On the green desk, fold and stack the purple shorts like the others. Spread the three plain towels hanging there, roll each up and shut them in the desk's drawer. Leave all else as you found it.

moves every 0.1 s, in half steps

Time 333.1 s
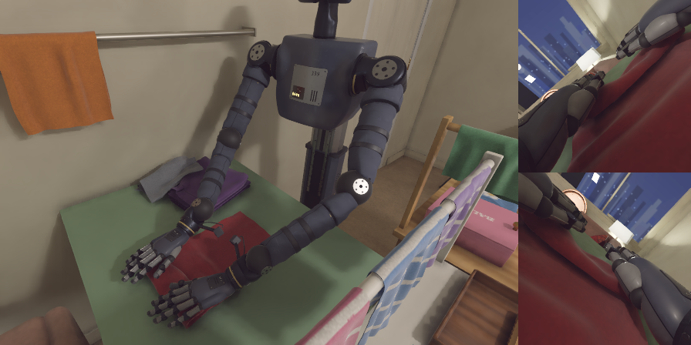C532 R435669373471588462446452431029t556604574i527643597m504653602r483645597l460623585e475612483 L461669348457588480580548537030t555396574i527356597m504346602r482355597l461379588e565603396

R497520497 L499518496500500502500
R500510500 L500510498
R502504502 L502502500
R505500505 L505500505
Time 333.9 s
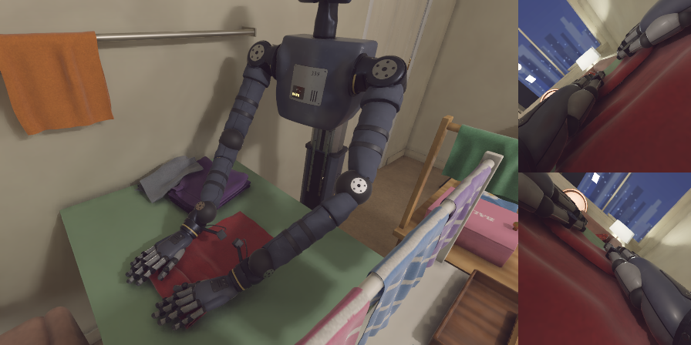C532 R437672375470588462446452431029t556604574i527643597m504653602r483645597l460623585e477613485 L463672350456588480579548537030t555396574i527356597m504346602r482355597l461379588e567605397

R519500517 L519498517
R523500517e500512527 L523498517
R524500520e502512529 L525500518
R526500522e505516530 L526500522
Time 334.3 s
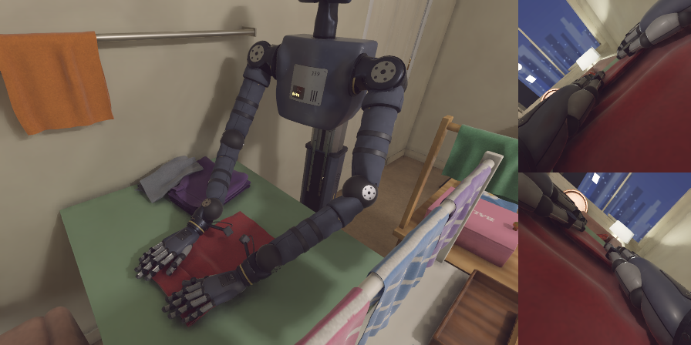C532 R441672379470588462446452431029t556604574i527643597m504653602r483645597l460623585e478616490 L468672353456588480579548537030t555396574i527356597m504346602r482355597l461379588e575612403

R527500525e507516532 L529500525
R521500517e505510522 L523500517
R509500506e503504507
Re502500500
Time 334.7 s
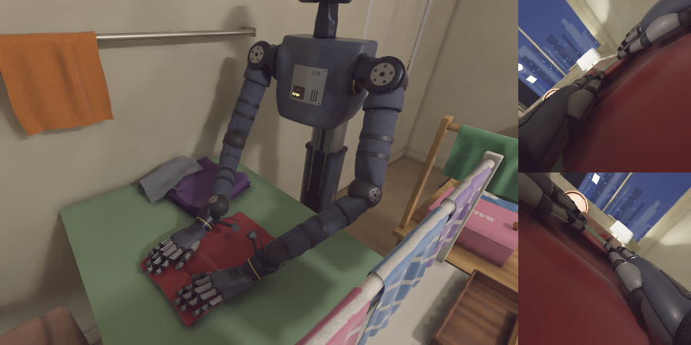C532 R446672383470588462446452431029t556604574i527643597m504653602r483645597l460623585e479618495 L472672357456587480579549537030t555396574i527356597m504346602r482355597l461379587e580616408

hold
hold
hold
R500498500502500498500 L500498500501500496500
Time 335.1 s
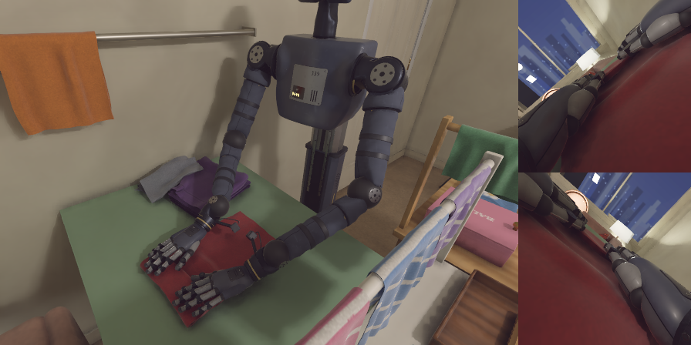C532 R445672383470588462446452431029t556604574i527643597m504653602r483645597l460623585e479618495 L472672357456587480579549537030t555396574i527356597m504346602r482355597l460378587e580616408

R497498497505500495500 L498498498502500492500
R497498497505500495500 L496500499504500493500
R498500498507500495500 L496498499504500493500l500500499
R498498500508500494500 L498498500504500491500l500499498
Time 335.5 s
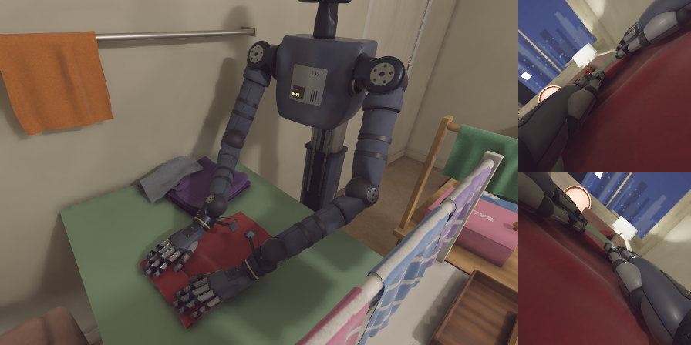C532 R445672382474590466444457429029t556604574i527643597m504653602r483645597l460623585e478617494 L472672356461590482582543538030t555396574i527356597m504346602r482355597l461379587e578616408

R500498500508500494500 L498498500504500493500
L500498500
R502500502 L502500502500500498500
R505500505 L505500505
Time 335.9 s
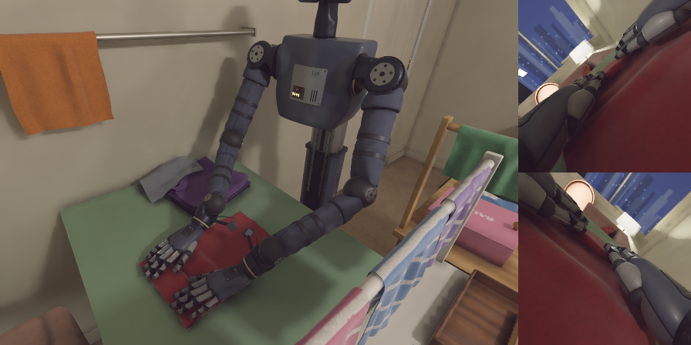C532 R445672382476592469443461427029t556604574i527643597m504653602r483645597l460623585e476616493 L472672357464592483583539539030t555396574i527356597m504346602r482355597l461380588e577616409

R508500508 L508500508
R510500509 L512500509
R512500511 L514500509
R516498512 L516500512
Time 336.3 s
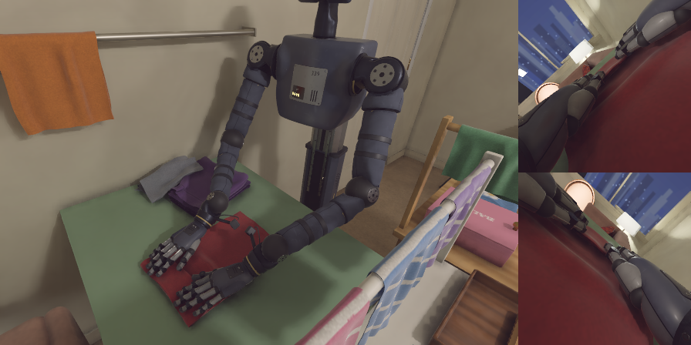C532 R448672384476592469443461428029t556604574i527643597m504653602r483645597l460623585e477618496 L474671358464592483583539539030t555396574i527356597m504346602r482355597l461379588e580618411

R517500514 L517502514e515514522
R519500515 L517500516e517514524
R521500517 L520500519e522512519
R522500519 L523500517e525510518
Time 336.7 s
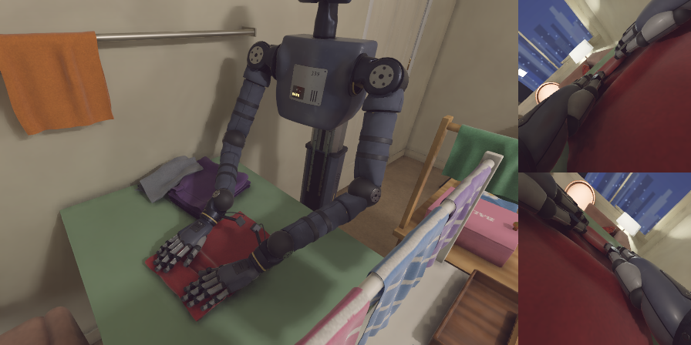C532 R452672388476592469443461428029t556604574i527643597m504653602r483645597l460623585e479620500 L478672362464592484583539539030t555396574i527356597m504346602r482355597l461379588e584620415

R521500517 L521500517e523508516
R514500511 L514500511
hold
hold
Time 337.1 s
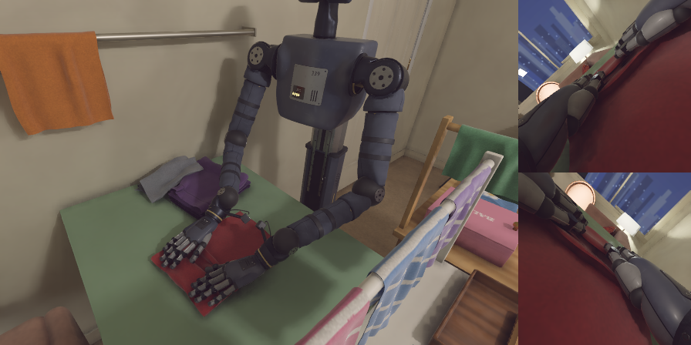C532 R455671390476592469443461428029t556604574i527643597m504653602r483645597l460623585e480621503 L482672364464592483583539539030t555396574i527356597m504346602r482355597l461379588e588622418

L498500500
hold
R500500500
R493500494 L493500496
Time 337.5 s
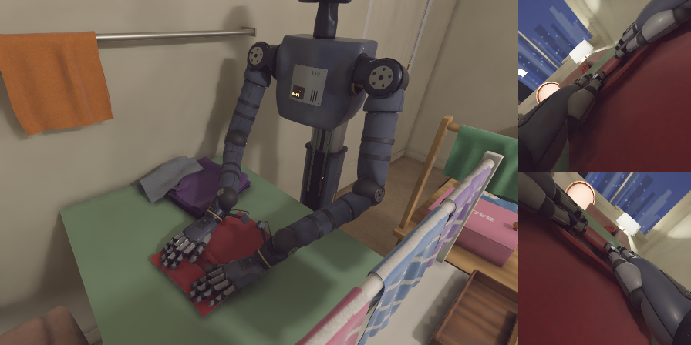C532 R455672390476592469443461427029t556604574i527643597m504653602r483645597l460623585e480621503 L481672364464592483584539539030t555396574i527356597m504346602r482355597l461379588e588622418

R483500486 L483500486
R476500480 L476500480
R474500480 L474500480
R478500481 L478500481
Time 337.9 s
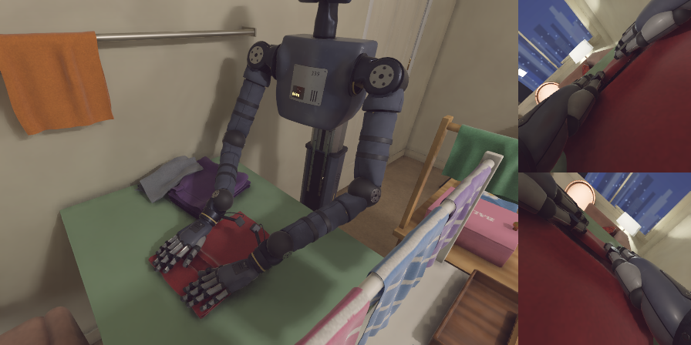C532 R450672386476592469443461427029t556604574i527643597m504653602r483645597l460623585e478619498 L477672361464592484584539539030t555396574i527356597m504346602r482355597l461379588e582619414

R479500483e488488479 L481498483
R483500486e488488481 L483498486
R484498488 L485500486
R488500489 L486500489
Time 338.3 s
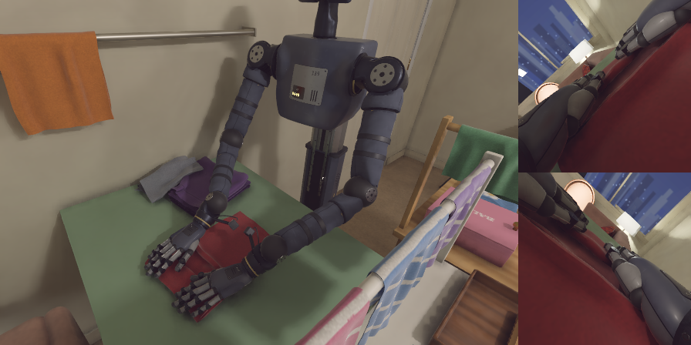C532 R446672383476592469443461427029t556604574i527643597m504653602r483645597l460623585e476617494 L473672357464592484584539539030t555396574i527356597m504346602r482355597l461379588e578617410

R490500491 L490500491
R493496494 L493496494
R495490495502500498500 L495488495500500498500
R495480497505500497500 L497480497501500496500
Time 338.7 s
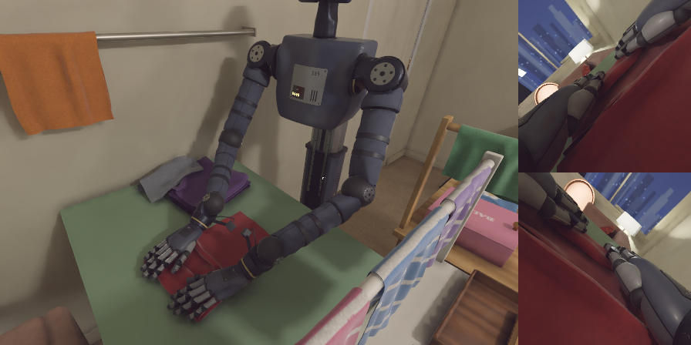C532 R444671381477592470443462427029t556604574i527643597m504653602r483645597l460623585e475615492 L471671356465592484584539539030t555396574i527356597m504346602r482355597l461379588e576615409

R495472497 L496472499503500495500
R498466498502500498500 L498466500503500495500
R498462498505500497500 L497460497501500496500
R498458500503502495500 L498460498505496497500
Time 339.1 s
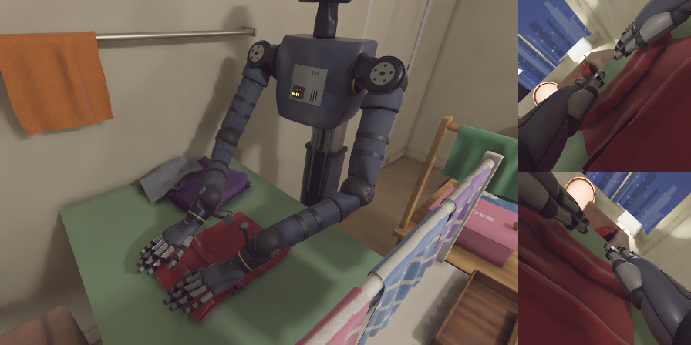C532 R444664381479594473442465426029t556604574i527643597m504653602r483645597l460623585e472614492 L470663355468594485585535539030t555396574i527356597m504346602r482355597l461379587e575615409

R498458502500506492500 L497460495509490498500
R500456502496510489500 L497458495512488501500e497498493
R500452502497512487500 L497452495512488501500e504492482
R501450504499510487500 L499448494513486499500e503486476
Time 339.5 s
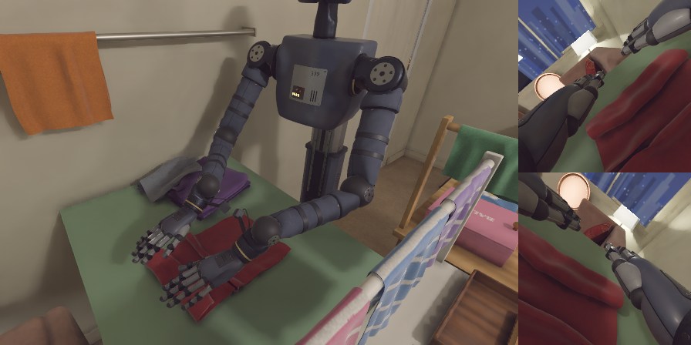C532 R444654381484595472435469431029t556604574i527643597m504653602r483645597l460623585e470614493 L470654355470595491582531549030t555396574i527356597m504346602r482355597l461379587e575615408

R501446504499510487500 L499444494512486501500e505482468
R501442506497510487500 L499442494512488501500e503482470
R500438508497510487500 L499440494513486499500e494484480
R501452506498508491500 L499450496510490500500e490490490
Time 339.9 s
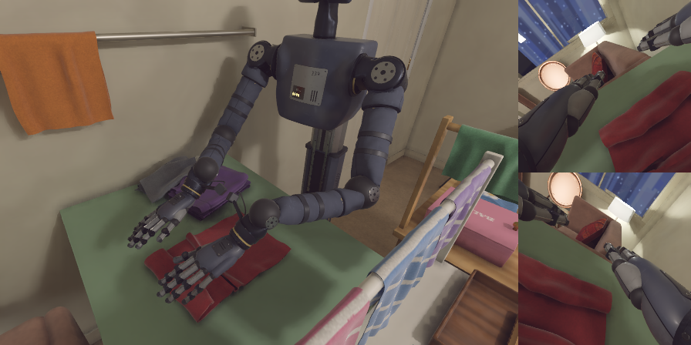C532 R444641383492595471427475437029t556604574i527643597m504653602r483645597l460623585e469612493 L470641353471596497576525560030t555396574i527356597m504346602r482355597l461378587e575611402

R500478502 L498476498l500500499
Ll499499498
hold
hold
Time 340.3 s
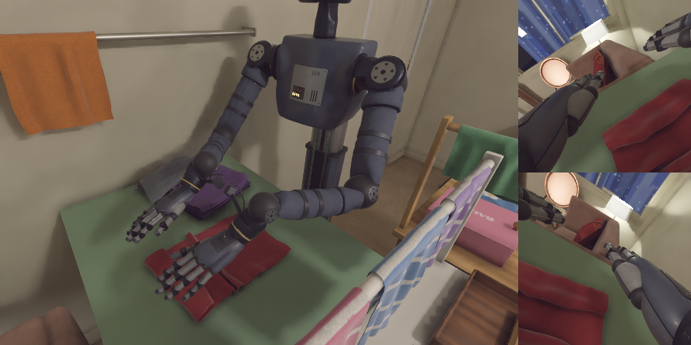C532 R444638383493595471426475438029t556604574i527643597m504653602r483645597l460623585e468612492 L469638353470595498575524562030t555396574i527356597m504346602r482355597l460380588e574611401

Lt503502501i500502502m500501501l500500499
Lt519519511i498510510m500507506r500502502
Lt522547530i496523520m500519515r502511510l502500500
Lt500575543i495531522m500533519r504524519l505504505
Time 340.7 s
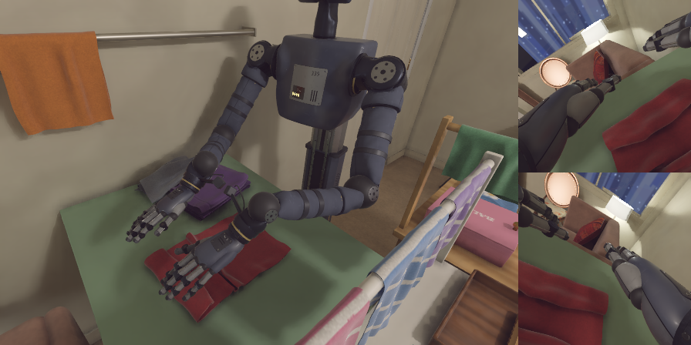C532 R444638383493595471426475438029t556604574i527643597m504653602r483645597l460623585e468612492 L469638353470595498575525562045t577426594i524372612m504360613r484362604l462382591e574611401

Lt456589539i497522514m500531515r504530519l508507507
Lt445570521i498516508m500527508r503521512l508510508
Lt459540504r502515506
Lt481519497
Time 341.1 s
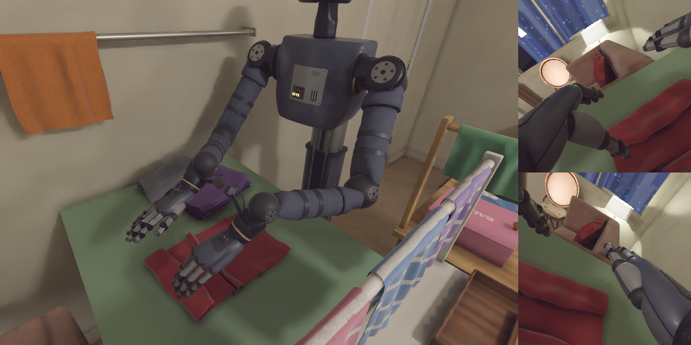C532 R444638383493595471426475438029t556604574i527643597m504653602r483645597l460623585e468612492 L469638353470595498575525562096t523507625i521393624m504393625r488391621l470392600e574611401

Lt492508498l501503502
Rt503498501i500499502m500500501 Lt494503499l502503502
Rt518481512i498491511m500494507r500497503 Ll501503502
Rt521452530i496482517m500480516r501490510l502497504 Ll501503502
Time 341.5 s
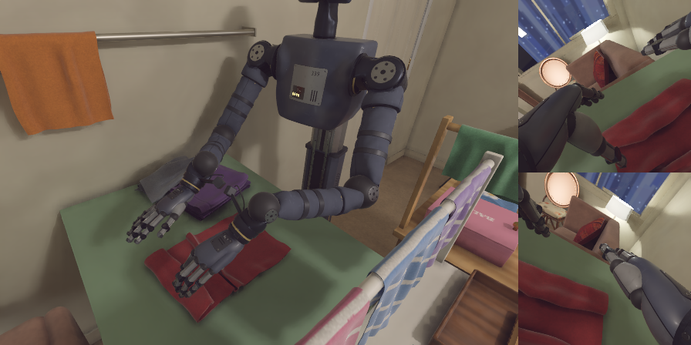C532 R444638383493595471426475438035t567594581i526638604m504649606r483643599l460623585e468612492 L469638353470595498575525562096t516512623i521394624m504393625r488393622l472396602e574611401

Rt499425544i495468523m500463521r503481515l505493508 Lt499500500l500501501
Rt456411539i496476516m500465515r504476516l509487513
Rt445430521i498481510m500477508r504474514l509485513 Ll500499499
Rt459459504m500488502r502481509l506490508
